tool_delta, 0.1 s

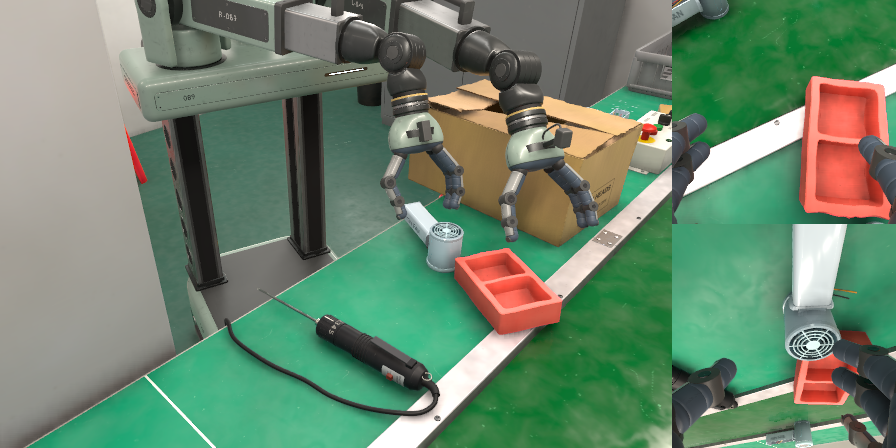R 141 464 794, 16 89 -44, 94 -1 33, 72, tips 0 -45 145, 12 44 147, -12 44 147. L 319 459 723, 18 79 -59, -96 0 -29, 114, tips 0 66 146, 12 -65 147, -12 -65 147. Camera 575, -1 53 85, 100 1 0

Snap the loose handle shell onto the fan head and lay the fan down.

R478431487500500500501t500500500i500501500m500500500 L496542519499501504499t500500500i500500500m500499500
